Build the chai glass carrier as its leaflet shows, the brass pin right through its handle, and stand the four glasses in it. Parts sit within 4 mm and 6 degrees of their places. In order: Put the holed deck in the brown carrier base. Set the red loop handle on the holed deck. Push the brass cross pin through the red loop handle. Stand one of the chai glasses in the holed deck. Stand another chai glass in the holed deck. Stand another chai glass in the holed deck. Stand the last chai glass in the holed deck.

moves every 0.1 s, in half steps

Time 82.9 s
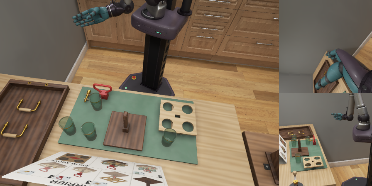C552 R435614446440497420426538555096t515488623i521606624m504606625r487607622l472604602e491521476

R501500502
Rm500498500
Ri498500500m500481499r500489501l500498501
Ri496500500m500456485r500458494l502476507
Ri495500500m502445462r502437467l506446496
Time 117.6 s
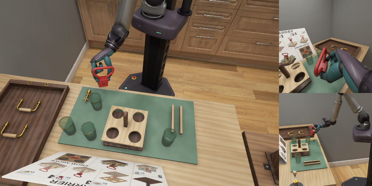C552 R465644376512572432409481464021t515521624i516570626m507544564r490541557l479540552e508532437

R531468445499452513500
R535474437503452510500
R537478433503454508500r500501499l500501500
R539480429506454505500
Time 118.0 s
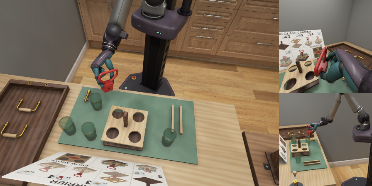C552 R472640365527574439426476438022t515521624i516570626m507545563r490542556l478542551e506531439

R539480429508454504500
R539480429511452502500
R538480430513452501500e478510497
R537482428514454499500
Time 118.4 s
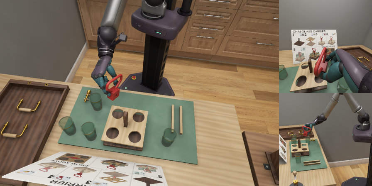C552 R480637353542578453446480419022t515521624i516570626m507545563r490543556l478542551e502531440

R535482429516456498500
R536484431518456497500
R535482432519456496500
R536484434521458495500
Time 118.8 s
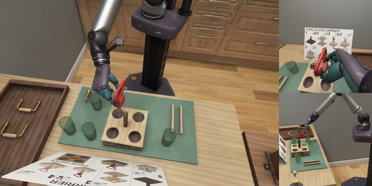C552 R485635343552580470465488407022t515521624i516570626m507545563r490543556l478542551e500535436

R535484437519460496500
R530494450516468495500
R521506467510478497500
R511514484506488498500
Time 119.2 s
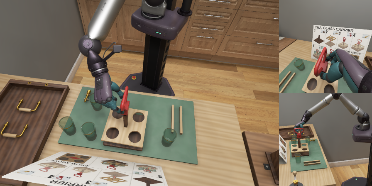C552 R491634333558581490485499401022t515521624i516570626m507545563r490543556l478542551e501542428

hold
hold
Rt503519495
hold
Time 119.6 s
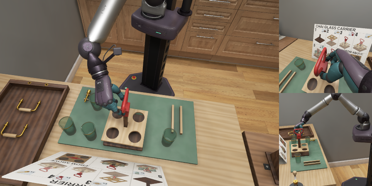C552 R491635333558581492486500401022t515521624i516570626m507545563r490543556l478542551e500544426

hold
hold
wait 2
R498506501499500496500
R498514501498500494500
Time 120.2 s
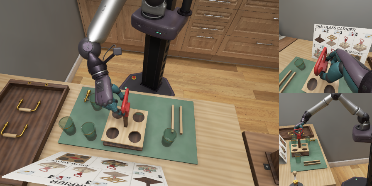C552 R491635333558581492486500401021t516521624i516571626m507545563r490543556l478542551e500544426

R497520500
R498522501
R500522503
R500522503
